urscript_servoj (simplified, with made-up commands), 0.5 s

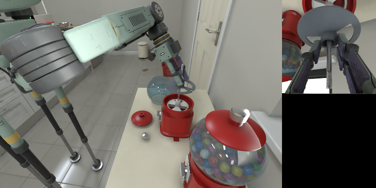R joints 26 110 -81 107 -99 94 -89, 743 214 262, 51 -9 -86, 17 99 0, 30. Torso joints 598. Base. Camera 786 -268 520, -34 75 -57, 93 37 -6
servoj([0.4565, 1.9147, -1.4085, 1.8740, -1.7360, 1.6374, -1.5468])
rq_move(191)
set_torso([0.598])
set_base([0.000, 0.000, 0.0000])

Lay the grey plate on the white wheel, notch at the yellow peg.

servoj([0.4562, 1.8392, -1.5079, 1.9380, -1.8354, 1.5789, -1.4774])
rq_move(211)
set_torso([0.600])
set_base([0.000, 0.000, 0.0001])
